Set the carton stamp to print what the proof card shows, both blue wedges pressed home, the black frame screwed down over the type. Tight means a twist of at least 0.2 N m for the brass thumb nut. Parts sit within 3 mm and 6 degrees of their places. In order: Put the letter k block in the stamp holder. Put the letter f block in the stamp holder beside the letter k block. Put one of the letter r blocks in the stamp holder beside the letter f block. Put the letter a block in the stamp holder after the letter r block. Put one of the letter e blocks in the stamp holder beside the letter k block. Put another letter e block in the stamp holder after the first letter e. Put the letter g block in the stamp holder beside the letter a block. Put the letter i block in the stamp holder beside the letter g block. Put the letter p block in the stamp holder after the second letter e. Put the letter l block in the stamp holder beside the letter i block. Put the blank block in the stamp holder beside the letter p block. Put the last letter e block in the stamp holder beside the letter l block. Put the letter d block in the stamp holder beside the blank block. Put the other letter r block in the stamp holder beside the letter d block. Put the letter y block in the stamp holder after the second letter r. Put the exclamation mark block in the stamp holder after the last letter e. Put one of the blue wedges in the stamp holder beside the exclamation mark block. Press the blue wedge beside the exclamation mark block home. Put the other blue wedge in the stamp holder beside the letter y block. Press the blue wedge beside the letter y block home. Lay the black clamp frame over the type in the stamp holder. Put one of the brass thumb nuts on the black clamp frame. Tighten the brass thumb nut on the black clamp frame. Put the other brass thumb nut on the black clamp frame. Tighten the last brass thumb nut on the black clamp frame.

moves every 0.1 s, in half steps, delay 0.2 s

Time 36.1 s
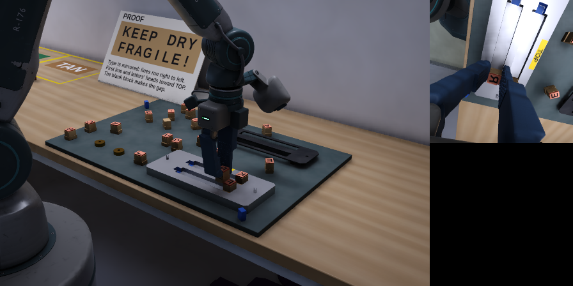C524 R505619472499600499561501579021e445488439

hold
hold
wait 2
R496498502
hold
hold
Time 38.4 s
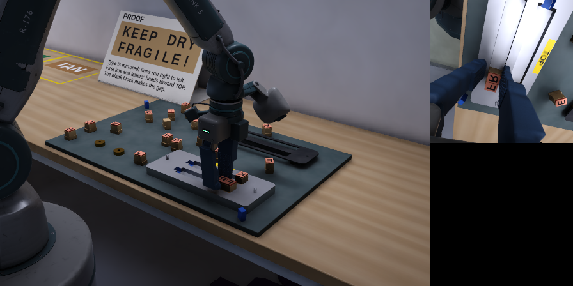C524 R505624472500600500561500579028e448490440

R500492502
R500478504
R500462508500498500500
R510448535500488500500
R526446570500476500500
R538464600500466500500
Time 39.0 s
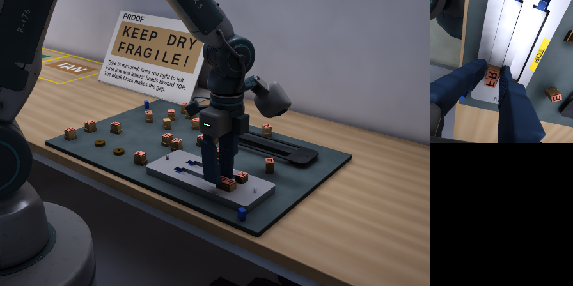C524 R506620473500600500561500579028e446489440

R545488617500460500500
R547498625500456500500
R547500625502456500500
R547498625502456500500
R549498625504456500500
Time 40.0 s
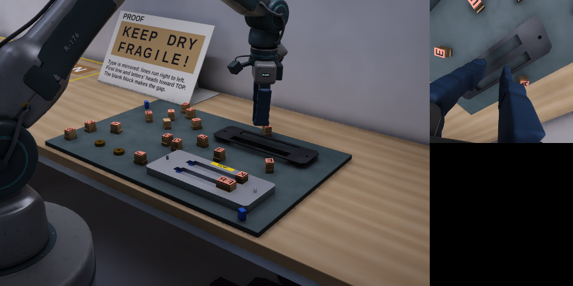C524 R530613532500600499494501600028e465513471

R516528541504488498500
R505514516504494498500
hold
R500500500
hold
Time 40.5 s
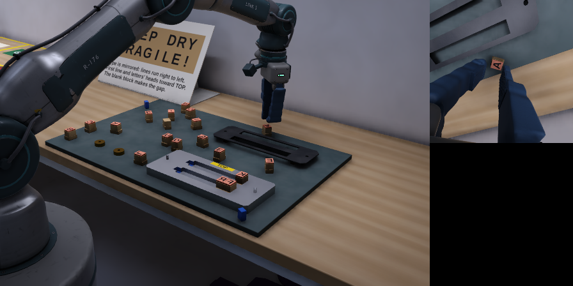C524 R536619549500600500475500597028e472531483

R498502498
R498510498500502500500
R498522498
R498528498
R498526498
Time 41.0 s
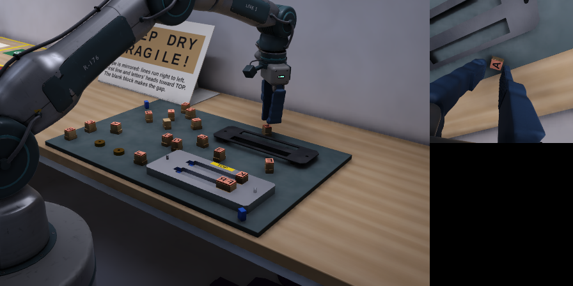C524 R537620549500600500475500597028e472532483

R498514498
R498504496
hold
hold
R498498498500500500473
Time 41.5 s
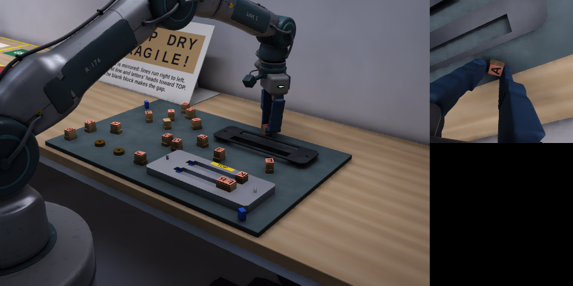C524 R537626549500600500475500597028e473534484

hold
hold
hold
hold
hold
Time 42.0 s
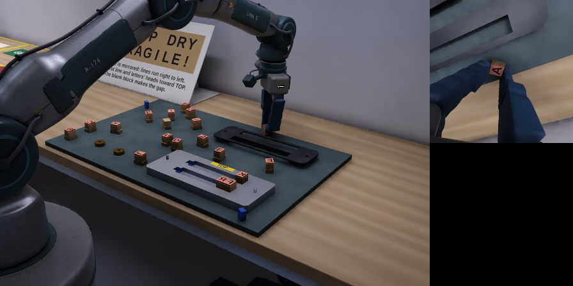C524 R537626549500600500475500597020e473534484

R498484500
R496464498500498500500
R491432487500490498500
R484416469500478500500
R468436436500450500500
R453470405500424502500
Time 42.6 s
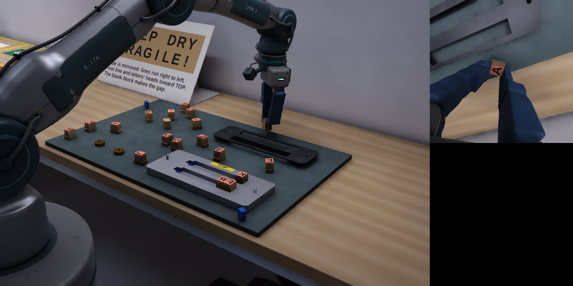C524 R536619548500600500472500596020e471530482

R444490389500412502500
R445494385500410502500
R444498387500410502500
R444498387498410500500
R444498387498410500500
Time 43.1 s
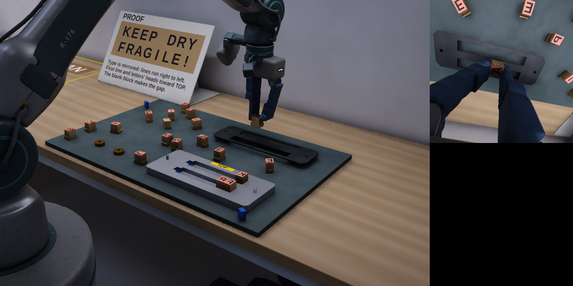C524 R524611525500600501419500558020e460506466

R444496387498410502500
R444498387498410502500
R444498387498410500500
R444498389498412500500
R448500397498418502500
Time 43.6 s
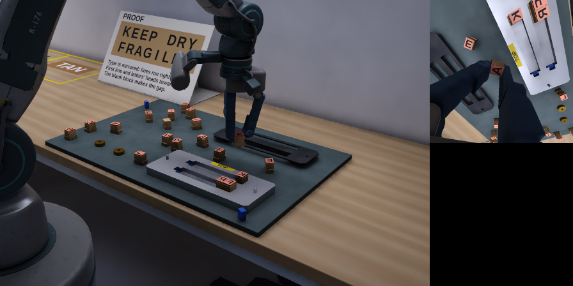C524 R510611495500600501402500478020e447491447

R461516420498436502500
R475532446498456500500
R488540473498478500500
R494534492
R498518498
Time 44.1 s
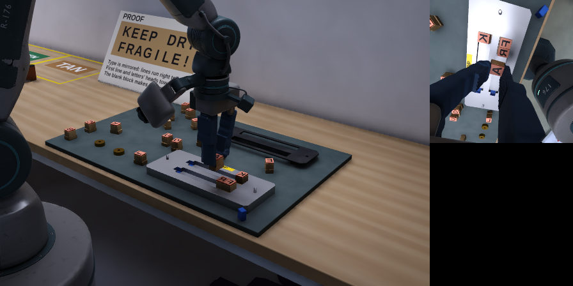C524 R498614472500600501436501423020e438485436

hold
hold
R498498500
R500500500
R500504498
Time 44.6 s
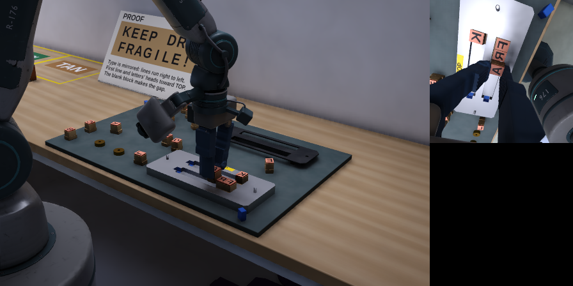C524 R497619471500600500438500421020e440486437

R500510498
R500514498
R500514498
R498512496
R498510494
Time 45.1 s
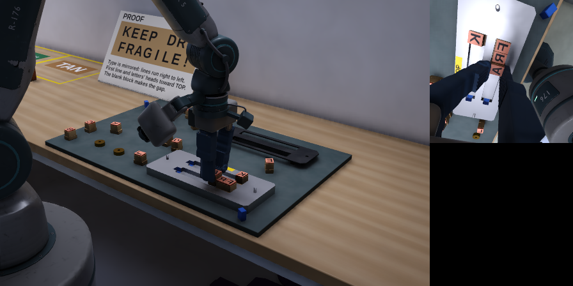C524 R498622471500600500438500421020e442487438

hold
hold
hold
R496502496498500500510
R496502496498500500508
hold
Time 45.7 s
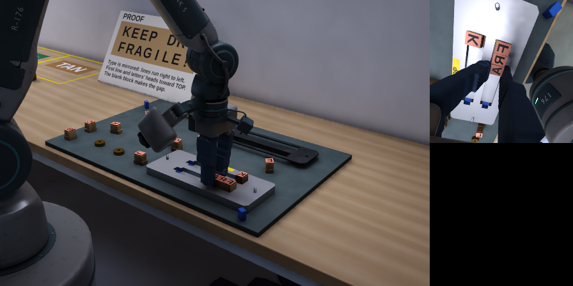C524 R498624470500600501439501421020e444488439

hold
R500502498
hold
hold
R496494500
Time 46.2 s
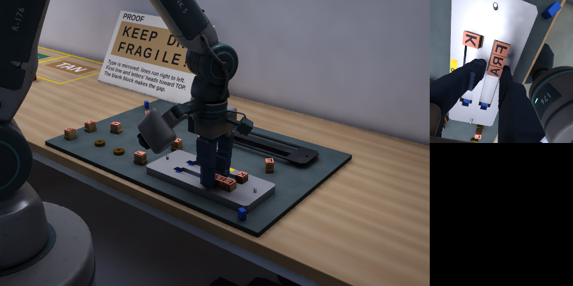C524 R498624470500600500439500421028e444488439

R496486500
R496472500
R513460513500490500500
R544456533500470500500
R575468552500450500500
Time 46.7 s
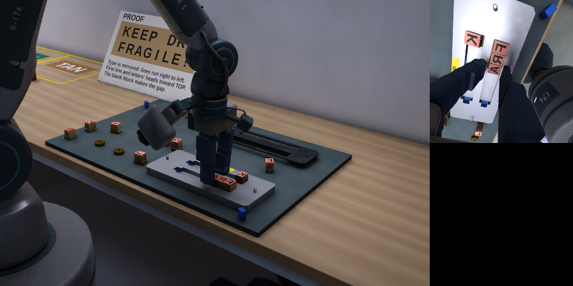C524 R498621470500600500439500421028e442487438

R594484564500438500500
R598500568502438500500
R594510566502444500500
R575516552502458498500
R548520535502476498500
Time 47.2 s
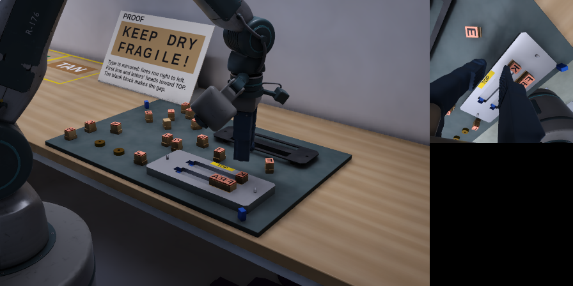C524 R518615483499600500478499402028e453493445

R523514517
R508506506500498496500
hold
hold
hold
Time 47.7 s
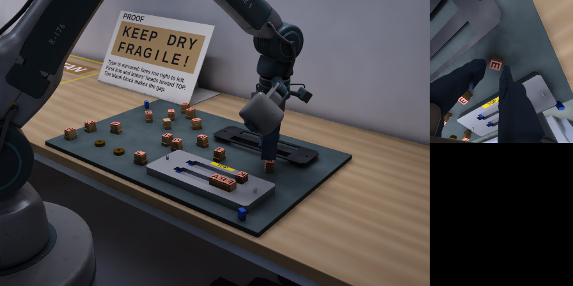C524 R530619492499600500499500400028e463501451

R496510500
R496522500
R496530500
R496526500
R498516500
